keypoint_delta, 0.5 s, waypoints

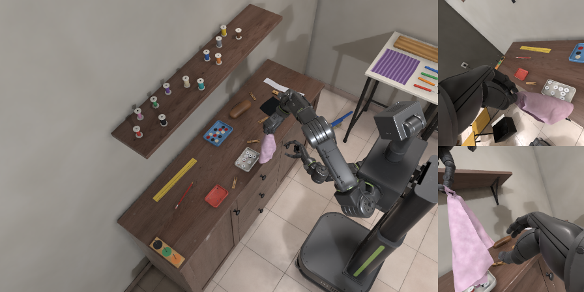R 239 1510 975, -88 29 39, 26 -38 88, 38, tips 13 14 105, 20 65 105, 5 65 105, -8 34 56, -18 33 50. L 143 1357 980, 0 100 0, 87 0 49, 0, tips 14 -38 102, 20 -48 104, 5 -45 103, -9 -36 47, -18 -35 43. Base. Camera 1903, -6 83 55, 100 7 0

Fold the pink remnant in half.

R504543547486454422458474423t500500500i500500500m500500500r500500500l500500499 L500500499502499496498499507t501494498i499505498m500502499r500500500l501501500 B500500500
